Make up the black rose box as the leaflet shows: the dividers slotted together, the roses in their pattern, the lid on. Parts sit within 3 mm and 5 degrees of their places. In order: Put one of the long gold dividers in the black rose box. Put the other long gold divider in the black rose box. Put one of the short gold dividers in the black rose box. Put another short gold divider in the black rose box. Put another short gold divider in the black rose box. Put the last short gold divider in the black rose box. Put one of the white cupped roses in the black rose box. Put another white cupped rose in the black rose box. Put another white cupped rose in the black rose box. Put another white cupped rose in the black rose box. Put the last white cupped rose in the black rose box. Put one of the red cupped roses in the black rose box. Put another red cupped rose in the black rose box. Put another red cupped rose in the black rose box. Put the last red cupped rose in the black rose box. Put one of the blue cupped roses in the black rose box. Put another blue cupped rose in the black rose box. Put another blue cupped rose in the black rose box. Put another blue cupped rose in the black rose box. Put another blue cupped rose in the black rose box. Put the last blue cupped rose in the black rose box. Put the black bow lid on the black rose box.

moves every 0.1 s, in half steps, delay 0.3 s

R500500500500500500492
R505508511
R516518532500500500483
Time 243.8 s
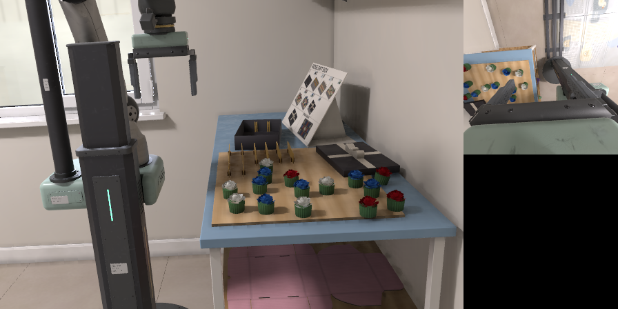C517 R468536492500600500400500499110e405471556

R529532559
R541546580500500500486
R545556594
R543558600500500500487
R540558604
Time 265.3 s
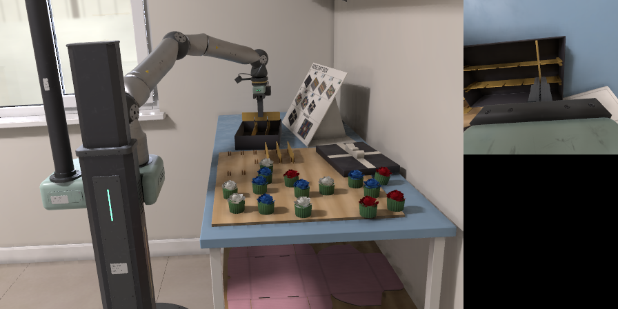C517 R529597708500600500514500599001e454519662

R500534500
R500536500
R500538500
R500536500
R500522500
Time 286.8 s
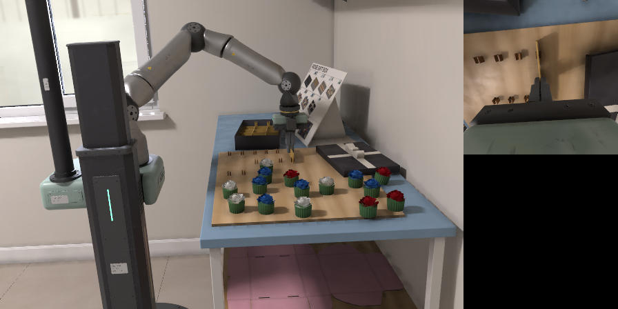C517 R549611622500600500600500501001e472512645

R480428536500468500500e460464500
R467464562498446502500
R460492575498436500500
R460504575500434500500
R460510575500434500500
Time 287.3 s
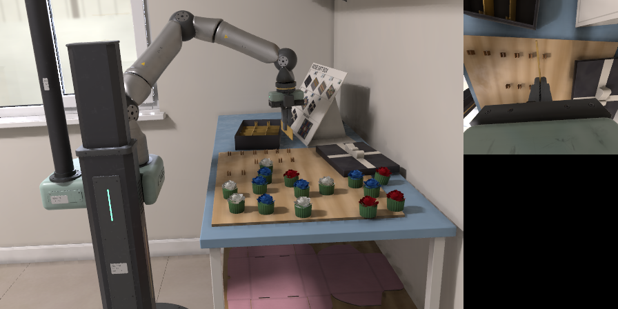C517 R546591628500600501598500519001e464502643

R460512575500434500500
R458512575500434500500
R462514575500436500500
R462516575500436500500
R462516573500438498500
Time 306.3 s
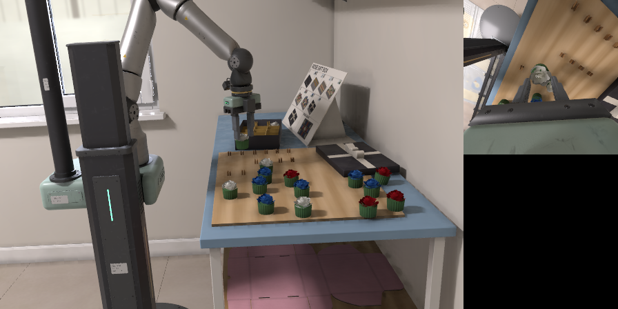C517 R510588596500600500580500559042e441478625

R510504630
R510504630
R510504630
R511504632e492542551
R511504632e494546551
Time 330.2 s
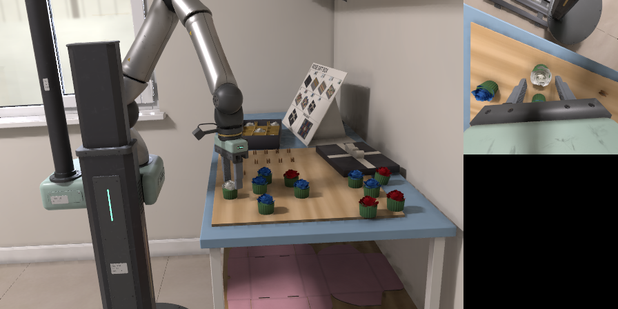C517 R500606538500600500455500589059e466480587

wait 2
R500474500
R500446504
R503422524
R505414548500498500500
R507442584500496500500
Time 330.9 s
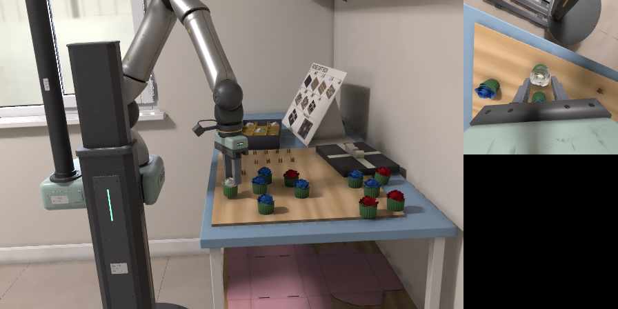C517 R500602538500600500455500589043e464478588

R509478614500496502500
R512496629500494502500
R510498630502494500500
R510500630502494500500e475496527
R512502629
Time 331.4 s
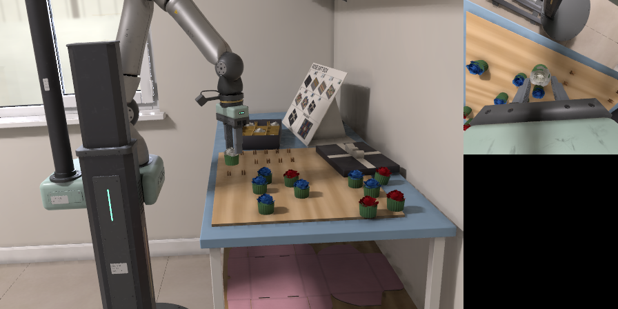C517 R502588559500600499453500588043e444470593

R513502631500496500500
R510502630500494500500
R512504629502494500500
R512504629502494500500
R512504627502494500500
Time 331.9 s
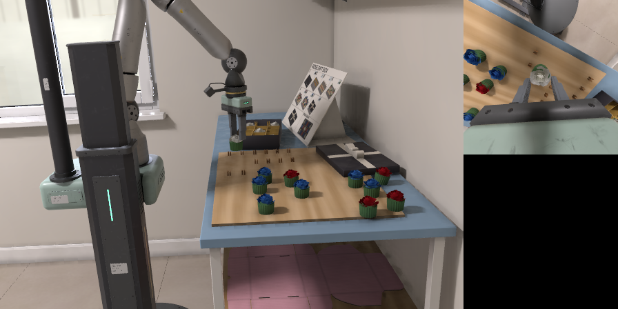C517 R505588595500600499448501586043e438469601

R512506629502494500500
R512508629502494500500
R512510627500494500500
R512510625500496500500
R511510621502496500500e505536568
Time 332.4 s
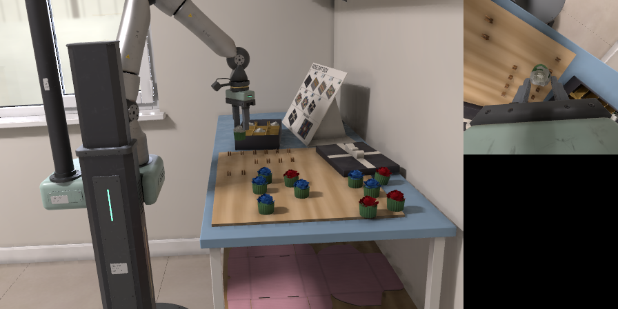C517 R509589630500600500444500583043e439474616

R509508600502496500500
R506506574502496500500
R505502542
hold
hold
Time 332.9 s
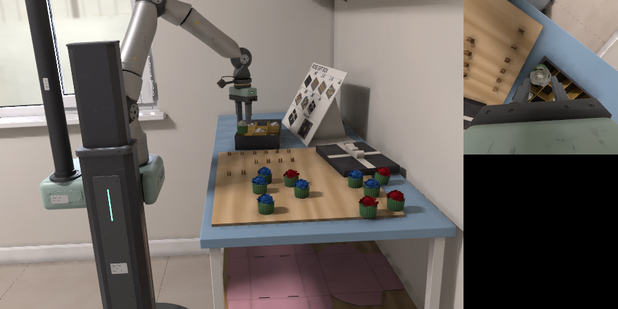C517 R511592661500600499440500580043e441483634

R502500500
hold
R500500500
hold
hold
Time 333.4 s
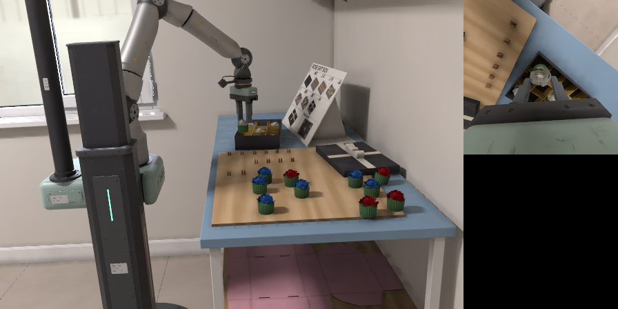C517 R512592665500600500440500580043e441484636

R500518500
R500538498
R500552500
R498552500
R500536498
R500518500500500500503
hold
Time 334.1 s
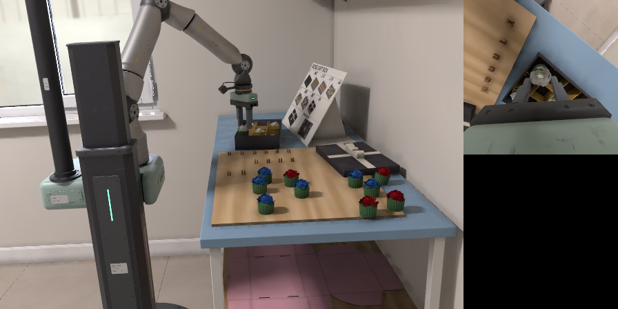C517 R512599665500600500440500580043e444487639

hold
hold
R500472498
R505446491
R523442457502504496503
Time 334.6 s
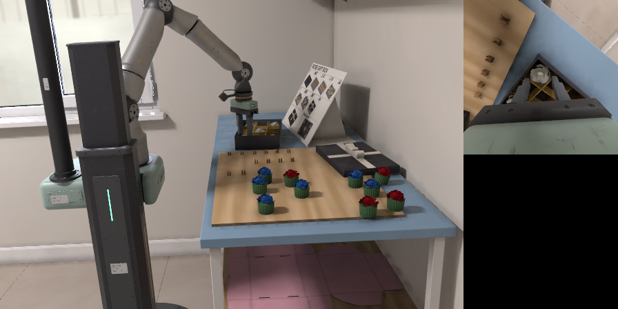C517 R512604665500600500440500580046e446489641

R545458419503508494504
R559476395505510493500
R564494386505510493500
R566502384503512494500
R566504384503512494503e541502469
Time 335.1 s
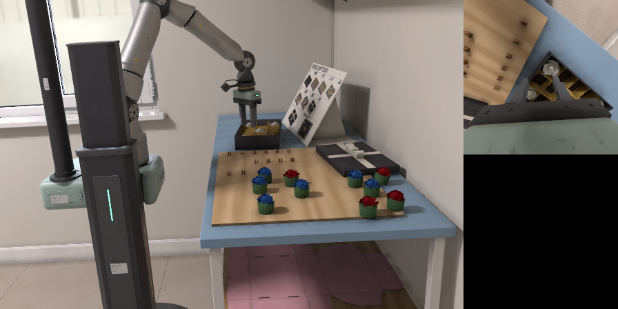C517 R517593656503600502442500582050e444483633

R566502384505512491500e543504467
R566502384505512491500
R566502384503512492500
R566504386503510492500
R566504384503510490500
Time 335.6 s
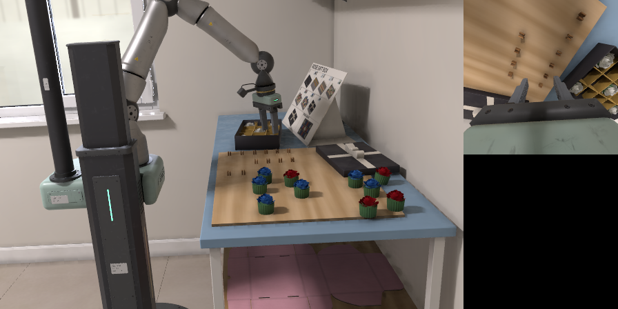C517 R535593624509599506451500587053e455482622

R565504382503512490503
R566504384503512492500
R564504386503512492504
R566504384503512490500
R566504384503510490500e554538446
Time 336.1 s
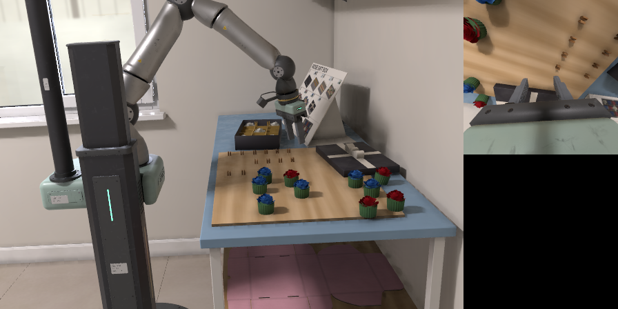C517 R553594592518598508461500592053e470486610

R565506382503510490500e554544444
R566506384503512490500
R566504384503512490500
R566504384501512490500
R566506384501512490500
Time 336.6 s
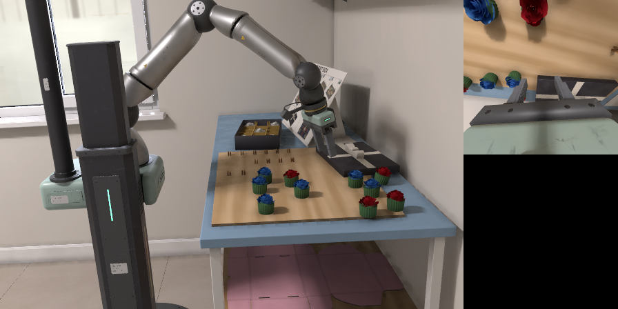C517 R571595560527596508471500596057e486496594

R566506384503510490500
R566506384503510490500
R562506388501512490500
R552506410501510492500
R541504433501506494500
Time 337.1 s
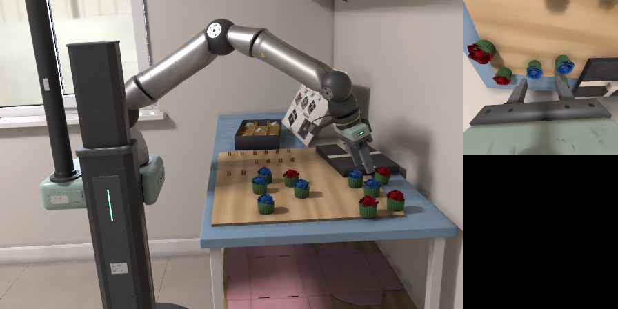C517 R589597528536593507481500598057e498513573

R524502463500504496500
hold
R502498502
R502500500500500498500
R500500500
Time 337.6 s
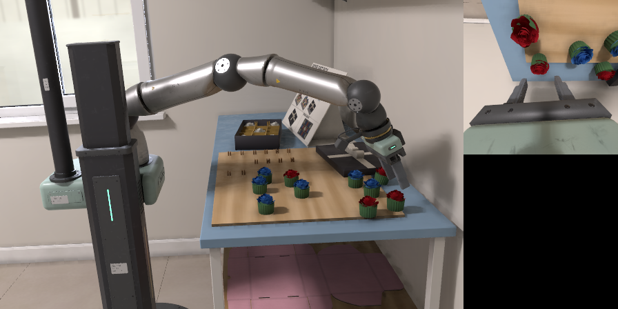C517 R601598505541591505488500599057e503533554

hold
hold
R502516500
R500530500
R500534500
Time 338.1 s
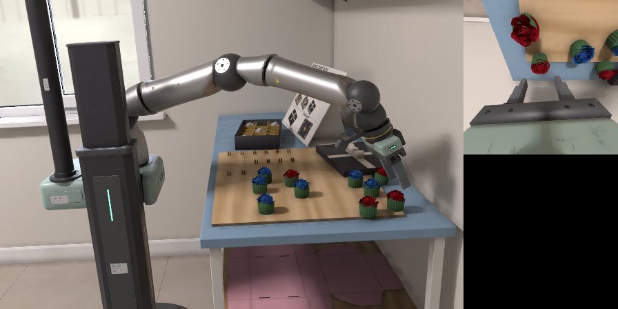C517 R601598506542591505488500599057e503533554

R500528500
R500518500
hold
hold
R500500500500500500484
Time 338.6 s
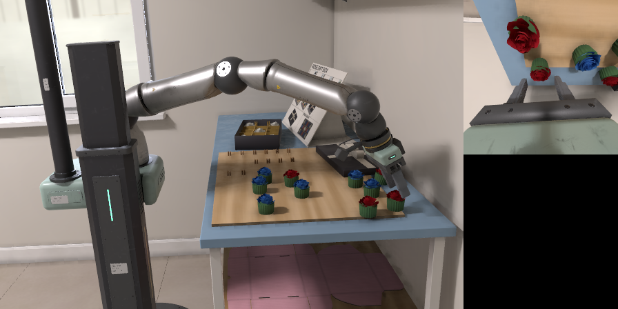C517 R601604506542591505488500599057e503535554

hold
hold
hold
hold
hold
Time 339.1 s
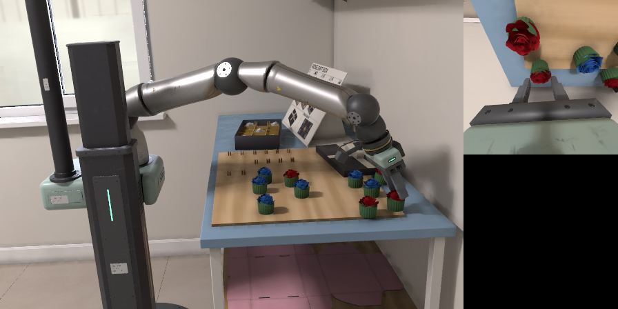C517 R601605506542591505488500599042e503535554

R500474500
R498446504
R492422519
R487414542500498500500e489430545
R474438577500496500500
R461476605500496502500
R457494619500496502500
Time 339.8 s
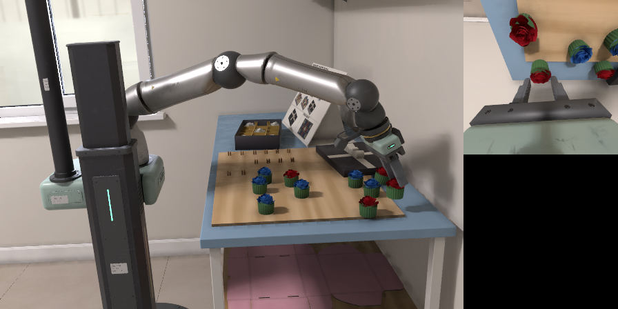C517 R600595507542591505489500599042e502529556

R457498619500496500500
R457500619500494500500
R457500619500494502500e458446577
R457500619500496502500
R457500619500496502500
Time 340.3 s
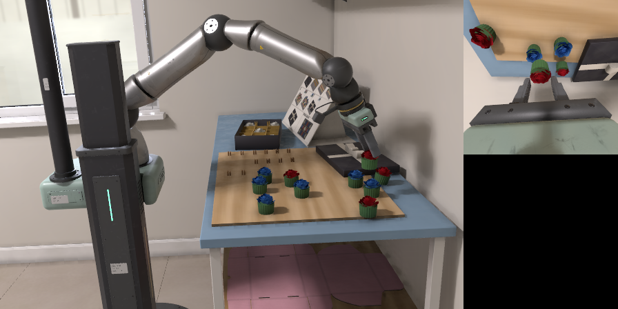C517 R591587535542590507485500599042e494505578

R455500618500494502500
R457500619
R457500621500496500500
R457502619500494500500
R457502617
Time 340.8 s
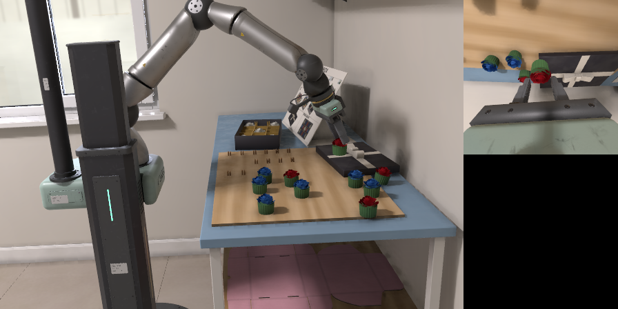C517 R579587568542591508480500598042e482492597

R459502619500496502500
R459502619500494502500e456490553
R457502619500494500500e456492553
R457502619500494500500e455494551
R457504617
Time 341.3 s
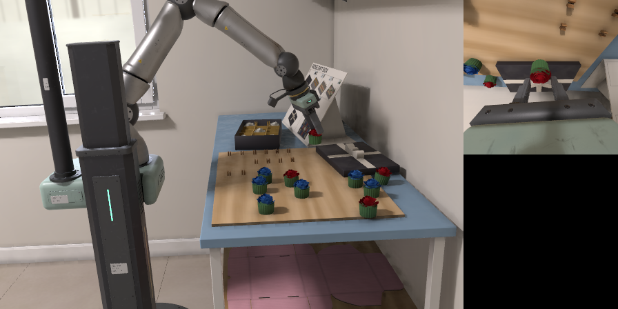C517 R567587601541591510476500597042e468485610

R457506617500496500500
R457504619500494500500
R457504619500494500500
R457504619500496500500
R457504619502496500500
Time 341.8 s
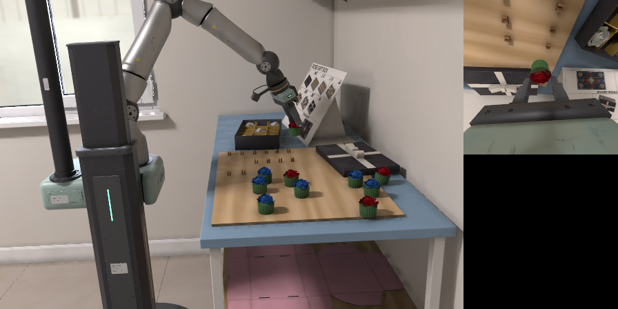C517 R555588633541591512472500596042e456484625

R457506619500494500500
R459504619500494500500e458530559
R457506619
R457506617500496500500
R458506611500494500500
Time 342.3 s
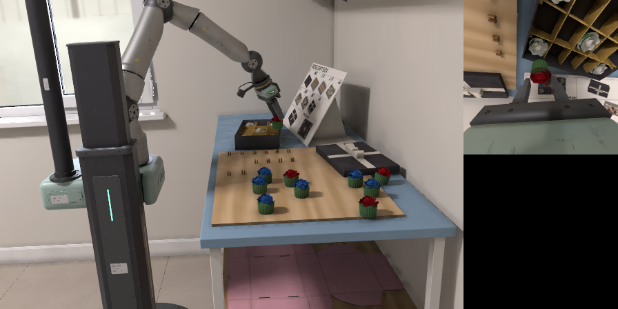C517 R543589666540591514467500594042e445488639

R466506592
R475504569502496500500
R488502538
hold
R500500502500500500500
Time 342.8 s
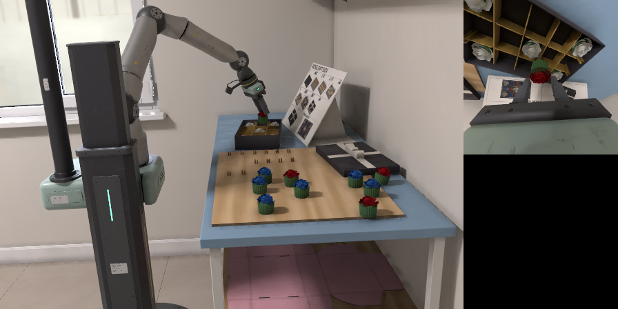C517 R532591697539591515463500593042e435497653

hold
hold
hold
R500524500
R502548502
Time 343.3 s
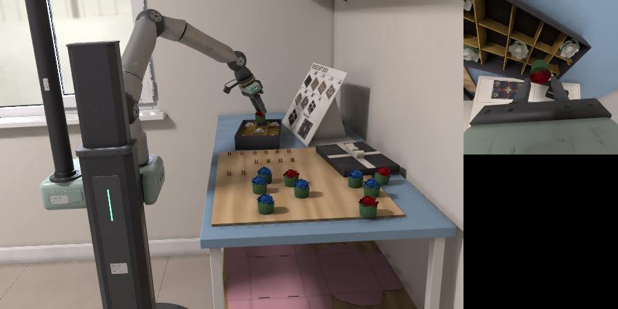C517 R530591702539591516462500593042e434499655

R502562502
R500562500
R500544498
R500518500500500500503
R500504500
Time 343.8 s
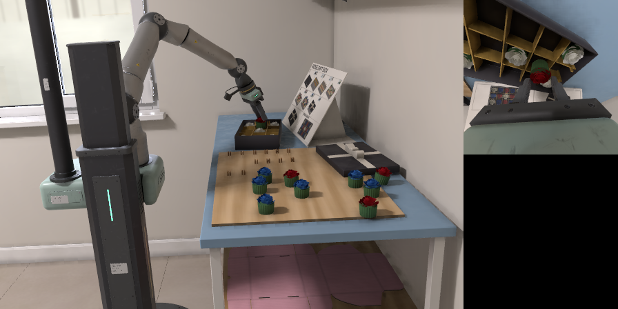C517 R531600702539591516462500593042e437502657

hold
hold
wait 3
R500476500
R503452494e485482492
R518444462500502500500
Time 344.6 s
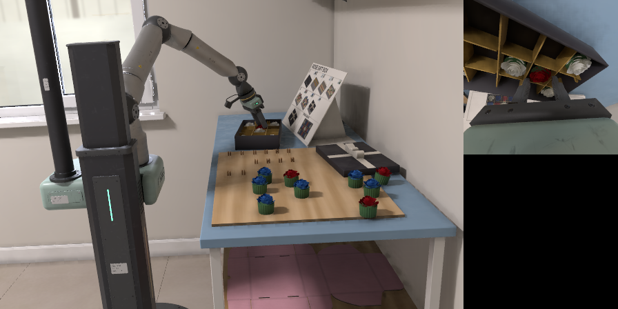C517 R531606702539591516462500593045e439505659

R536452428498506502504
R552470404498508502500
R557492395498506504500
R558502389500506504500
R560502387500508502503
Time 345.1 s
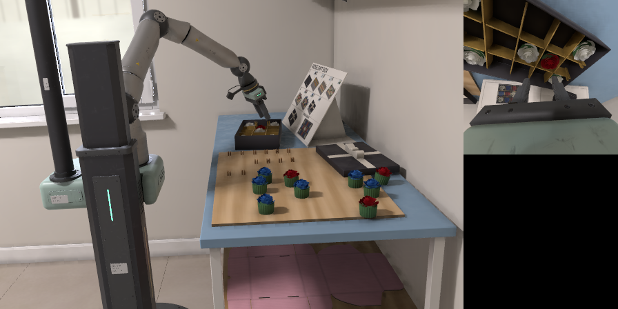C517 R535595694539591515464500593049e438499654

R558502389498508502500
R558502391498508502500
R556502391498508502500e550500462
R558502389498506502503e552504462
R558504391500506504500e556508460
